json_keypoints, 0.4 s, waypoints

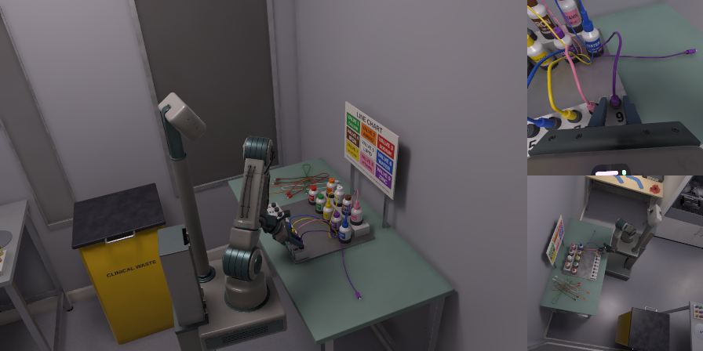R 338 258 86, 70 -11 -71, -15 -99 1, 28. Base. Camera -50 -1080 1295, 16 83 -53, 97 -24 -9
{"arm": {"points": [254.3, 270.9, 170.7, 341.9, 281.5, 85.9, 334.8, 233.8, 86.3]}, "base": [0.0, 0.0, 0.000]}

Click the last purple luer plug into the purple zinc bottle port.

{"arm": {"points": [217.1, 276.6, 226.7, 304.4, 285.9, 141.9, 297.8, 241.2, 142.2]}}
